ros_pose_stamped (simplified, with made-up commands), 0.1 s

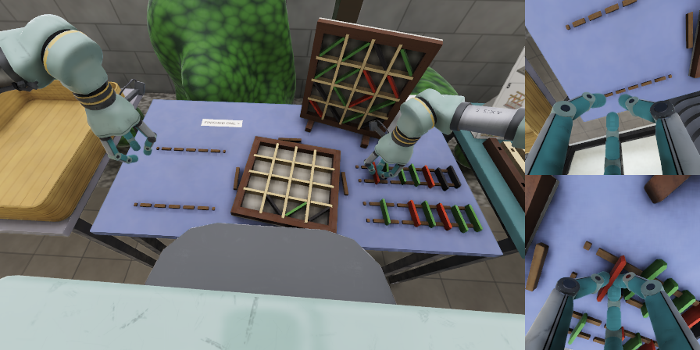R 503 -322 21, 0 0 -100, 1 -100 0, 2, tips 0 -12 146, 6 5 145, -5 5 145. L 414 327 176, 0 0 -100, 21 -98 0, 21, tips 0 18 147, 17 -9 147, -16 -9 147. Base. Camera 95 5 600, 54 4 -84, 7 -100 0
right_pose: {position: {x: 0.5035, y: -0.3225, z: 0.0214}, orientation: {x: -1.000, y: -0.003, z: -0.001, w: 0.001}}
right_gripper: {position: 0.0017}
right_thumb: {thumb_x: 0.0000, thumb_y: -0.0118, thumb_z: 0.1461}
right_index: {index_x: 0.0056, index_y: 0.0052, index_z: 0.1452}
right_middle: {middle_x: -0.0046, middle_y: 0.0054, middle_z: 0.1447}
left_pose: {position: {x: 0.4141, y: 0.3271, z: 0.1757}, orientation: {x: 0.994, y: 0.105, z: -0.002, w: 0.001}}
left_gripper: {position: 0.0209}
left_thumb: {thumb_x: 0.0000, thumb_y: 0.0181, thumb_z: 0.1470}
left_index: {index_x: 0.0167, index_y: -0.0092, index_z: 0.1472}
left_middle: {middle_x: -0.0158, middle_y: -0.0091, middle_z: 0.1465}
base: {forward: 0.0000, left: 0.0000, turn_left: 0.000}

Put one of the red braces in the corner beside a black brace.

right_gripper: {position: 0.0284}
right_thumb: {thumb_x: 0.0000, thumb_y: 0.0140, thumb_z: 0.1292}
right_index: {index_x: -0.0215, index_y: -0.0127, index_z: 0.1199}
right_middle: {middle_x: 0.0232, middle_y: -0.0137, middle_z: 0.1187}
left_pose: {position: {x: 0.4141, y: 0.3268, z: 0.1758}, orientation: {x: 0.994, y: 0.105, z: -0.002, w: 0.001}}
left_gripper: {position: 0.0205}
left_index: {index_x: 0.0163, index_y: -0.0091, index_z: 0.1470}
left_middle: {middle_x: -0.0161, middle_y: -0.0091, middle_z: 0.1466}
